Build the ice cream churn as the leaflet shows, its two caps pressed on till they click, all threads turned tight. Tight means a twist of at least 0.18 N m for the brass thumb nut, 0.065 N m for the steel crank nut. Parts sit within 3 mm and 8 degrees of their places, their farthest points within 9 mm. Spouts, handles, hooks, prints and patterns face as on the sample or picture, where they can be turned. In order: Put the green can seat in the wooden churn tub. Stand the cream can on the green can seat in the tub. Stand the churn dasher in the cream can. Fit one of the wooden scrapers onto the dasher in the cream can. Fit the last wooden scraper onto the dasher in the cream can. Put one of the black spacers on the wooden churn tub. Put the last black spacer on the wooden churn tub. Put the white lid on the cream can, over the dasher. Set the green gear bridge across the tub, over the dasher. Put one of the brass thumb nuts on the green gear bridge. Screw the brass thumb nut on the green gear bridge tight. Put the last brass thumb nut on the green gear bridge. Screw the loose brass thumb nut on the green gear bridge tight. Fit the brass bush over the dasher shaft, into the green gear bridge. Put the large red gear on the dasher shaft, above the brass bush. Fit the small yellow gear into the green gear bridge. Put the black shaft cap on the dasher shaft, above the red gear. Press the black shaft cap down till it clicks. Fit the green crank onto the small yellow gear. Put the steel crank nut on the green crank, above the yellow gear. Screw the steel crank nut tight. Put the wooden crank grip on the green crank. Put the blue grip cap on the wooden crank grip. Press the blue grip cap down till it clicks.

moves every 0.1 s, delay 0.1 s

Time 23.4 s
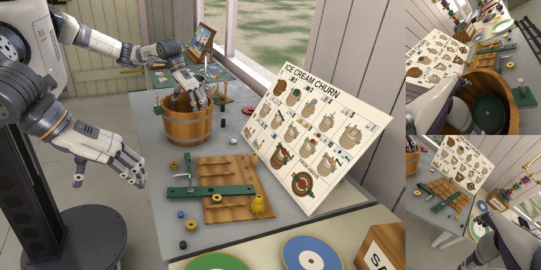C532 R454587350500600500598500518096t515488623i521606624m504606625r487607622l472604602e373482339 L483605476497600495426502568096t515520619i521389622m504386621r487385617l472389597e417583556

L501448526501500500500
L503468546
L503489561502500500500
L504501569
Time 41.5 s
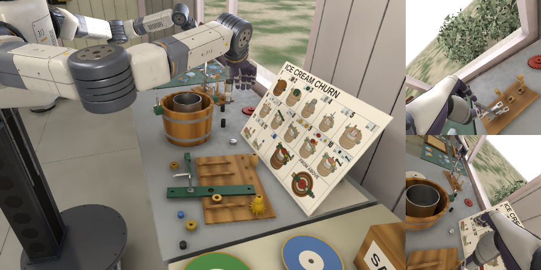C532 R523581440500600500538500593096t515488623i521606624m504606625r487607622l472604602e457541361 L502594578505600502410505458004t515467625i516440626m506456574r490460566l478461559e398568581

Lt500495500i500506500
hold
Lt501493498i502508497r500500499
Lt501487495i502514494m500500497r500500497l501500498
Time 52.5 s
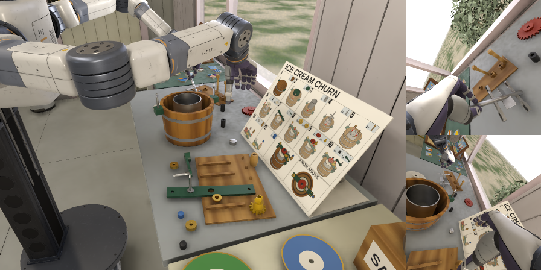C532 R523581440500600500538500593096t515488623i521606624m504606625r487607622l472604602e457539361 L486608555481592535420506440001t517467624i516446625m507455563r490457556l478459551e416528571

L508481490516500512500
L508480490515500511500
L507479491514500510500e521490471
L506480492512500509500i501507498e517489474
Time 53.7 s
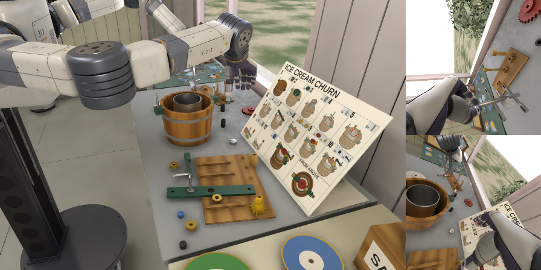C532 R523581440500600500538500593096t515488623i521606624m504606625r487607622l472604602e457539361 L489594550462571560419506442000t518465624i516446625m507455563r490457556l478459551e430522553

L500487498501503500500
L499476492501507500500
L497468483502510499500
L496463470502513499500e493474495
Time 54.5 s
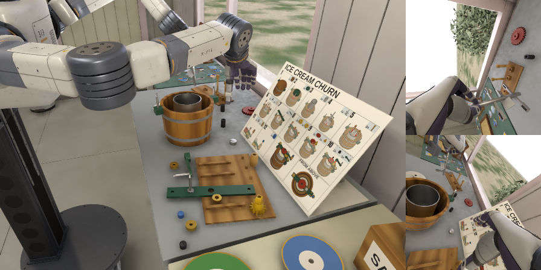C532 R523581440500600500538500593096t515488623i521606624m504606625r487607622l472604602e457539361 L487574529484568571405510470000t518464624i516446626m507455563r490457556l478459551e427508549

L491476434502519498500e506481471
L491477434502519498500e505483470
L491476434502520498500e504483469
L491477434502520498500e503484468
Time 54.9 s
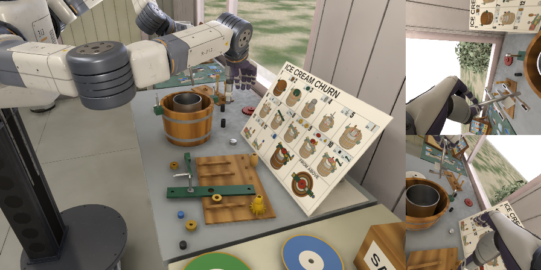C532 R523582440500600500538500593096t515488623i521606624m504606625r487607622l472604602e457539361 L484565504505566575401513495000t518464624i516446626m507455563r490457556l478459551e429501537

L491479434501520498500e503485467
L491489439501519498500
L492504448501517498500
L495518465501513499500
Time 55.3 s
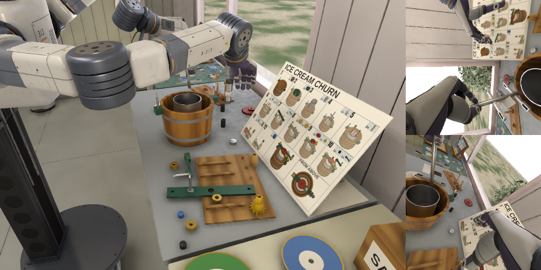C532 R522581440500600500538500593096t515488623i521606624m504606625r487607622l472604602e457539361 L482560480526564573403516520000t518464624i516446626m507455563r490457556l478459551e431498525

L498525482500507499500
L500522495500503500500t500488496i503515494l500499500
hold
L500503501500501500500
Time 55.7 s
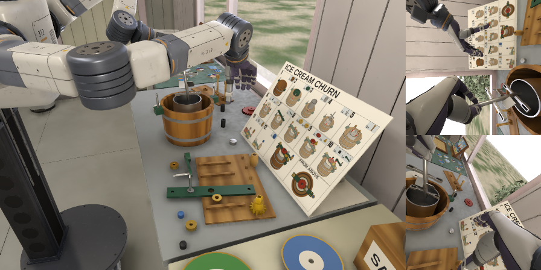C532 R523582440500600500538500593096t515488623i521606624m504606625r487607622l472604602e457539361 L481568476531563571405516527000t518465624i517447626m507455563r490457556l478458551e433501522

L499500500
hold
L500500500500500499500t500493498i500509496
L500500500503499494500m500500501r500501501l501501501e500497490
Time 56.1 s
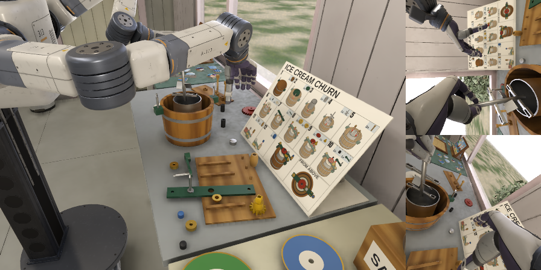C532 R523581440500600500538500593096t515488623i521606624m504606625r487607622l472604602e457539361 L481568476531563571405516528000t518465624i518447626m507455563r490457556l478458551e434502522

L499500500505499489500
L498499499505499490500t500493498i500506498m500500502r500501502l501501502
Li501506498m500501503r500501502
hold
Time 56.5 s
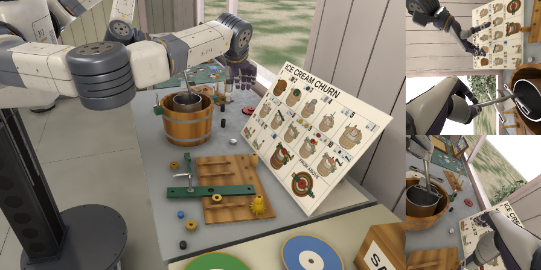C532 R523581440500600500538500593096t515488623i521606624m504606625r487607622l472604602e457539361 L481567476537556574407525528000t518465624i516447625m507456565r490458558l479459553e434501517

Lm500500502r500501502l500501502
Lm500500502
L500503499501501500500
L500508499504501501500e504507497
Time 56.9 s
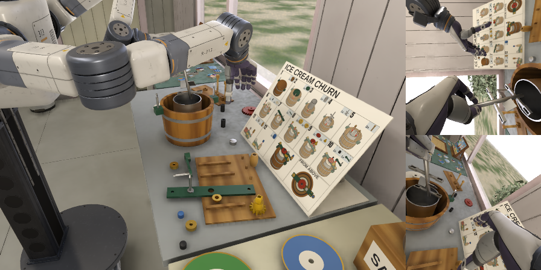C532 R523581440500600500538500593096t515488623i521606624m504606625r487607622l472604602e457539361 L481567476537556574407525527000t517465624i516447625m507456568r490459560l478460555e434501517

L499512499505501502500e506511496
L499512500
L498509500
L495505501
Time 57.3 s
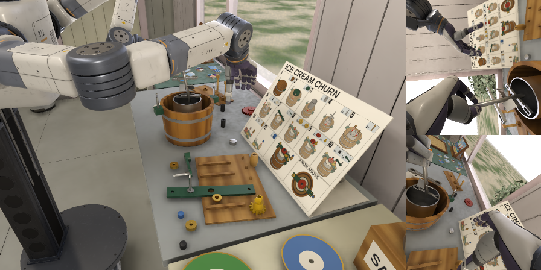C532 R523582440500600500538500593096t515488623i521606624m504606625r487607622l472604602e457539361 L481572476537553576407522530000t517465624i516447625m507456568r490459560l478460555e436505516

L493503501
L494504501500500501500
L499505500501500503500
L506507499502500506500
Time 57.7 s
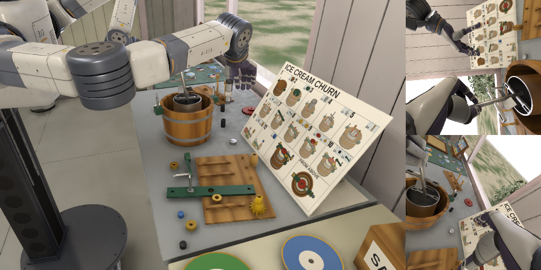C532 R523581440500600500538500593096t515488623i521606624m504606625r487607622l472604602e457539361 L479573476536553576407521530000t518465624i516447625m507456568r490459560l478460555e436506516

L511508498502500508500
L514509497502500509500e505512503
L512507497502500508500
L507504498
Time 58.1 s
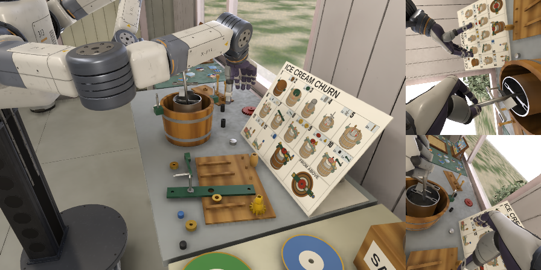C532 R523581440500600500538500593096t515488623i521606624m504606625r487607622l472604602e457539361 L483577475530555578405510530000t518465624i516447625m507456568r490459560l478460555e438509516

hold
hold
hold
L502507500499501502500
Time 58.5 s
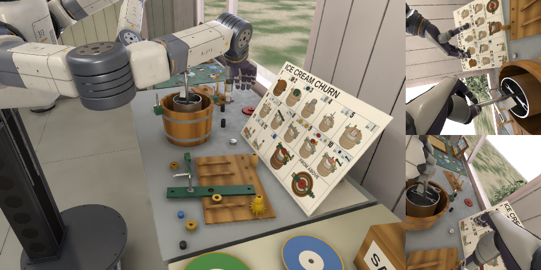C532 R523581440500600500538500593096t515488623i521606624m504606625r487607622l472604602e457539361 L484577475530555578405508530000t518465624i516447625m507456568r490459560l478460555e438509516

L504514500499501504500
L504521500499500504500
L502524500e508520500
L500526499e509527502
